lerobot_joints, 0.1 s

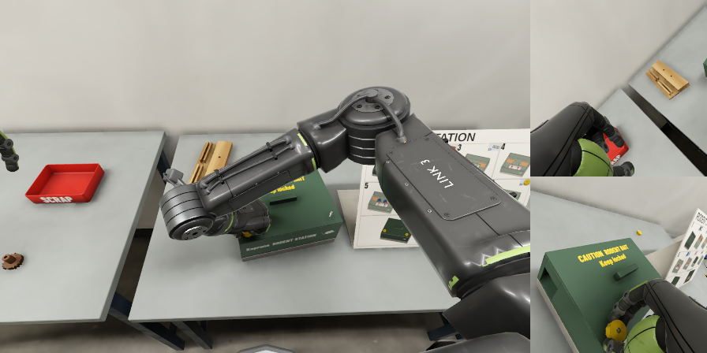R joints 87 4 -107 105 71 -110 164, 387 -30 118, 2 -1 -100, 46 -89 1, 18, tips 16 29 124, 23 61 124, 6 63 124, -10 43 56, -22 42 51. L joints 110 82 -90 117 91 -71 17, 434 331 333, 0 1 -100, -94 34 0, 11, tips 15 -29 124, 15 -65 126, 6 -44 74, -10 -40 66, -21 -39 59. Torso joints 461. Base. Camera 100 -12 627, 64 -13 -76, -20 -98 0
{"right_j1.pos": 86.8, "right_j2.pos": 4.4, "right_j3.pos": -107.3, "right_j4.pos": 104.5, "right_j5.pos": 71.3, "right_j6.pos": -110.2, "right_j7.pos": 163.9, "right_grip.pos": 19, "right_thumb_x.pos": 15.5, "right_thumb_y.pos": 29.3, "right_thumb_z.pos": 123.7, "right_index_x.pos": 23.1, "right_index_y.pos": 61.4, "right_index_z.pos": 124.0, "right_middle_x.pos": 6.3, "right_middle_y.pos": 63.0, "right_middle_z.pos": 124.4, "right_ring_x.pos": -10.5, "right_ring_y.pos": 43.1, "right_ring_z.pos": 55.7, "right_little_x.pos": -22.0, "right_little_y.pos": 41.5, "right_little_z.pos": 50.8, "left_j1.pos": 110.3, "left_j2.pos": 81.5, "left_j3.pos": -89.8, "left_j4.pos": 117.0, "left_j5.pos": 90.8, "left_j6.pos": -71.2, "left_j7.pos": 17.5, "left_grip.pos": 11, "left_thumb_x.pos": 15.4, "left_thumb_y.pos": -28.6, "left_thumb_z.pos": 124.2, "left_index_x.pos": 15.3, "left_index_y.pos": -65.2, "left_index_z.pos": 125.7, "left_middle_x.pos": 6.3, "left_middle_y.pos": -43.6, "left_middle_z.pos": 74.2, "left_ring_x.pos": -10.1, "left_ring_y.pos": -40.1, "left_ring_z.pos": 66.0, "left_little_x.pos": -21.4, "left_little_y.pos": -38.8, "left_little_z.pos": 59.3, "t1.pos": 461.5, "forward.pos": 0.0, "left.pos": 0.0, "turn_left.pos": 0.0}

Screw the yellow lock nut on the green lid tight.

{"right_j1.pos": 87.6, "right_j2.pos": 5.2, "right_j3.pos": -108.0, "right_j4.pos": 106.7, "right_j5.pos": 69.6, "right_j6.pos": -109.1, "right_j7.pos": 161.3, "right_grip.pos": 20, "right_thumb_x.pos": 15.6, "right_thumb_y.pos": 27.2, "right_thumb_z.pos": 123.7, "right_index_x.pos": 23.2, "right_index_y.pos": 64.0, "right_index_z.pos": 124.0, "right_middle_x.pos": 6.0, "right_middle_y.pos": 65.1, "right_middle_z.pos": 124.5, "right_ring_x.pos": -10.4, "right_ring_y.pos": 41.9, "right_ring_z.pos": 55.8, "right_little_x.pos": -21.5, "right_little_y.pos": 41.4, "right_little_z.pos": 50.9, "left_j1.pos": 110.3, "left_j2.pos": 81.6, "left_j3.pos": -89.8, "left_j4.pos": 117.0, "left_j5.pos": 90.8, "left_j6.pos": -71.2, "left_j7.pos": 17.5, "left_grip.pos": 11, "left_thumb_x.pos": 15.4, "left_thumb_y.pos": -28.4, "left_thumb_z.pos": 124.2, "left_index_x.pos": 15.1, "left_index_y.pos": -65.3, "left_index_z.pos": 125.7, "left_middle_x.pos": 6.3, "left_middle_y.pos": -43.5, "left_middle_z.pos": 74.1, "left_ring_x.pos": -10.2, "left_ring_y.pos": -40.0, "left_ring_z.pos": 65.8, "left_little_x.pos": -20.7, "left_little_y.pos": -38.9, "left_little_z.pos": 58.5, "t1.pos": 461.5, "forward.pos": 0.1, "left.pos": -0.1, "turn_left.pos": 0.0}
